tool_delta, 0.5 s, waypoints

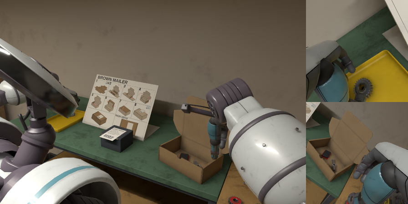R 207 385 667, 4 99 13, 34 -14 93, 36, tips 21 30 153, 30 86 155, 6 86 155. L -494 588 1434, 1 100 0, -45 1 -89, 34, tips 24 -21 139, 23 -96 141, 8 -54 93. Base. Camera 1470, 1 34 94, 100 -3 0

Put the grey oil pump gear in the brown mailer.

R500500500500500500501t500500500i500500500m500500500 L500502541500500500499t500500500i500500500m500500500 B500500500
